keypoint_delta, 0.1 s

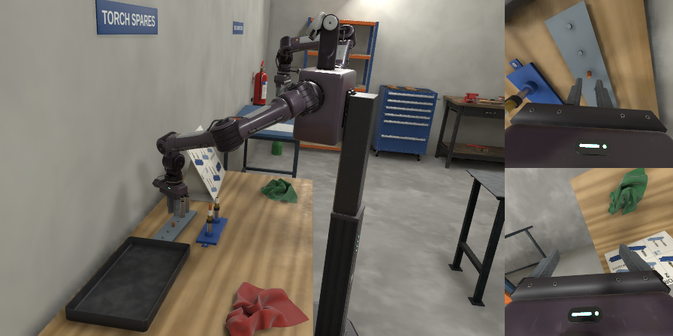R 177 329 2181, 0 100 0, -40 0 -92, 110. L -262 695 1482, 0 100 0, -78 0 62, 24. Base. Camera 775, 2 32 95, 100 -7 0

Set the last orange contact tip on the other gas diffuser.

R501500500500499499499499499 L500504499500499501500499501 B500500500
